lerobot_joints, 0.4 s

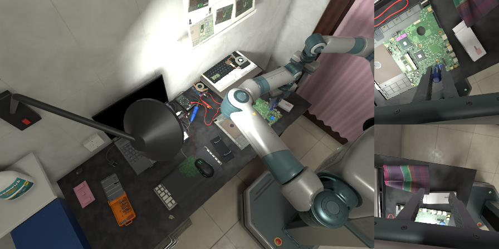R joints 71 62 -64 122 87 -102 -33, 497 -349 148, 0 0 -100, -100 1 0, 61. L joints 96 -4 -100 96 95 -79 78, 476 -159 119, 0 0 -100, -36 -93 0, 19. Torso joints 637. Base. Camera 252 577 1131, 39 -27 -88, -65 -76 -5
{"right_j1.pos": 70.6, "right_j2.pos": 62.5, "right_j3.pos": -64.0, "right_j4.pos": 121.7, "right_j5.pos": 86.8, "right_j6.pos": -101.7, "right_j7.pos": -32.6, "right_grip.pos": 47, "left_j1.pos": 96.3, "left_j2.pos": -4.4, "left_j3.pos": -100.4, "left_j4.pos": 95.9, "left_j5.pos": 95.0, "left_j6.pos": -78.6, "left_j7.pos": 78.0, "left_grip.pos": 15, "t1.pos": 636.8, "forward.pos": 0.0, "left.pos": 0.0, "turn_left.pos": 0.0}

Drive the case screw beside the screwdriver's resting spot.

{"right_j1.pos": 70.3, "right_j2.pos": 62.5, "right_j3.pos": -64.2, "right_j4.pos": 121.7, "right_j5.pos": 86.5, "right_j6.pos": -101.4, "right_j7.pos": -32.7, "right_grip.pos": 47, "left_j1.pos": 94.1, "left_j2.pos": -4.3, "left_j3.pos": -98.9, "left_j4.pos": 95.7, "left_j5.pos": 93.0, "left_j6.pos": -80.1, "left_j7.pos": 19.3, "left_grip.pos": 0, "t1.pos": 639.8, "forward.pos": 0.0, "left.pos": 0.0, "turn_left.pos": 0.0}
